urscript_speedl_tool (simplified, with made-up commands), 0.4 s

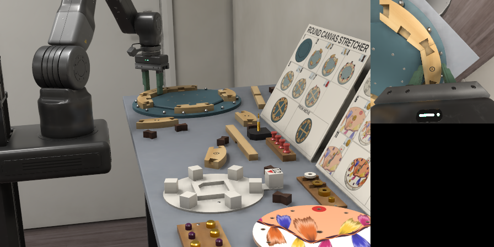R -128 454 2043, 0 100 0, -81 0 59, 45. Base. Camera 488, -1 27 96, 100 5 0

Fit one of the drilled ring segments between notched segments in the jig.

speedl(in_tool([0.001, -0.001, 0.010, -0.01, 0.00, 0.00]), a=5)
rq_move(128)
set_base([0.000, 0.000, 0.000])
